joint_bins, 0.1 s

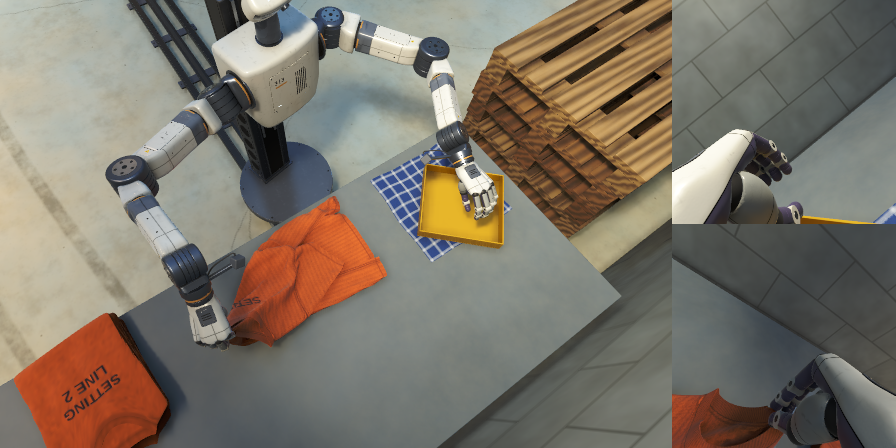R joints 129 73 -116 72 82 -65 22, 589 -616 1019, 8 -3 -100, 91 -40 9, 0, tips 16 38 125, 22 52 126, 5 55 125, -12 47 122, -28 49 109. L joints 85 31 -82 75 40 -32 47, 794 96 951, 53 -20 -82, -77 29 -57, 32, tips 15 -23 124, 21 -71 125, 4 -71 125, -12 -71 122, -28 -73 109. Torso joints 553. Base. Camera 864 -555 2006, -28 29 -91, 70 71 2

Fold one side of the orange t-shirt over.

124 130 128 124 130 133 123 0 128 128 128 128 128 128 128 128 128 128 128 128 128 128 128 128 128 128 128 128 128 128 86 128 128 128 128 128 128 128 128 128 128 128 128 128 128 128 128 128 128 128
